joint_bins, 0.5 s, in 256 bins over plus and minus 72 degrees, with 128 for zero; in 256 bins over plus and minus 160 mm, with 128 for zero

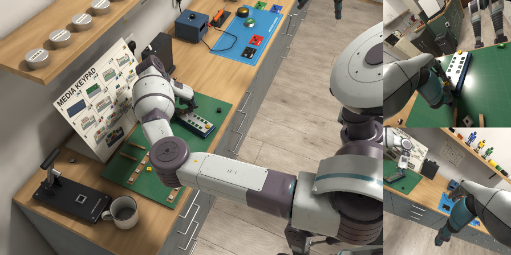R joints 102 132 -47 130 112 -70 12, 327 -561 405, 0 0 -100, 100 -9 0, 119, tips 21 -14 152, 30 130 154, 6 130 155. L joints 105 5 -85 61 115 -90 -93, 708 -168 41, -1 0 -100, 85 52 -1, 3, tips 24 -41 133, 27 -73 135, 9 -56 79. Torso joints 439. Camera 262 696 1097, 27 -58 -77, -90 -43 1

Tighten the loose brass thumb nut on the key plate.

128 128 128 128 128 128 128 255 128 128 128 128 128 128 128 128 128 128 128 128 128 128 128 128 19 128 135 129 127 122 130 128 128 128 128
